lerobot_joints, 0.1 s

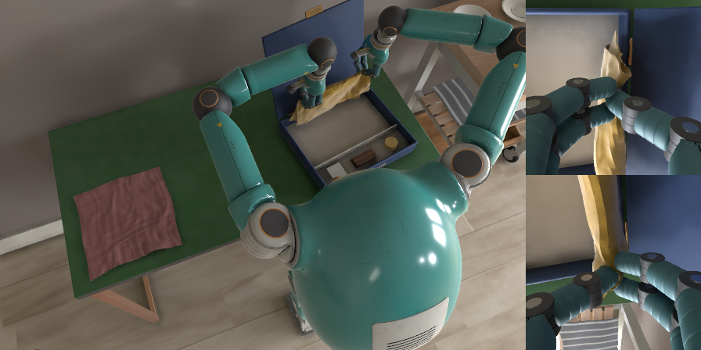R joints 122 79 -89 109 99 -77 48, 520 -226 180, 19 3 -98, 97 15 20, 0, tips 0 -5 142, 12 8 144, -12 7 144. L joints 117 37 -70 97 -90 97 95, 477 -19 176, 17 3 -99, 97 15 17, 0, tips 0 3 142, 12 -5 143, -12 -5 144. Torso joints 415. Base. Camera -190 314 1151, 43 -12 -90, -31 -95 -2
{"right_j1.pos": 122.5, "right_j2.pos": 78.5, "right_j3.pos": -88.9, "right_j4.pos": 109.2, "right_j5.pos": 99.2, "right_j6.pos": -77.5, "right_j7.pos": 48.0, "right_grip.pos": 0, "right_thumb_x.pos": 0.0, "right_thumb_y.pos": -4.7, "right_thumb_z.pos": 142.3, "right_index_x.pos": 11.5, "right_index_y.pos": 8.3, "right_index_z.pos": 143.8, "right_middle_x.pos": -11.5, "right_middle_y.pos": 7.3, "right_middle_z.pos": 143.6, "left_j1.pos": 117.2, "left_j2.pos": 36.7, "left_j3.pos": -69.7, "left_j4.pos": 97.3, "left_j5.pos": -90.3, "left_j6.pos": 96.6, "left_j7.pos": 94.6, "left_grip.pos": 0, "left_thumb_x.pos": 0.0, "left_thumb_y.pos": 2.9, "left_thumb_z.pos": 142.3, "left_index_x.pos": 11.5, "left_index_y.pos": -5.5, "left_index_z.pos": 143.3, "left_middle_x.pos": -11.5, "left_middle_y.pos": -5.2, "left_middle_z.pos": 143.7, "t1.pos": 414.6, "forward.pos": 0.0, "left.pos": 0.0, "turn_left.pos": 0.0}

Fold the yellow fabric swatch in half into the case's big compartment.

{"right_j1.pos": 121.9, "right_j2.pos": 79.2, "right_j3.pos": -92.6, "right_j4.pos": 111.8, "right_j5.pos": 97.3, "right_j6.pos": -73.1, "right_j7.pos": 49.8, "right_grip.pos": 0, "right_thumb_x.pos": 0.0, "right_thumb_y.pos": 17.3, "right_thumb_z.pos": 127.8, "right_index_x.pos": 11.5, "right_index_y.pos": -8.8, "right_index_z.pos": 135.4, "right_middle_x.pos": -11.5, "right_middle_y.pos": -8.4, "right_middle_z.pos": 135.6, "left_j1.pos": 115.2, "left_j2.pos": 36.4, "left_j3.pos": -71.1, "left_j4.pos": 99.4, "left_j5.pos": -92.6, "left_j6.pos": 94.9, "left_j7.pos": 96.4, "left_grip.pos": 0, "left_thumb_x.pos": 0.0, "left_thumb_y.pos": -19.4, "left_thumb_z.pos": 127.4, "left_index_x.pos": 11.5, "left_index_y.pos": 10.8, "left_index_z.pos": 135.1, "left_middle_x.pos": -11.5, "left_middle_y.pos": 10.3, "left_middle_z.pos": 135.9, "t1.pos": 412.3, "forward.pos": 0.0, "left.pos": -0.1, "turn_left.pos": 0.0}
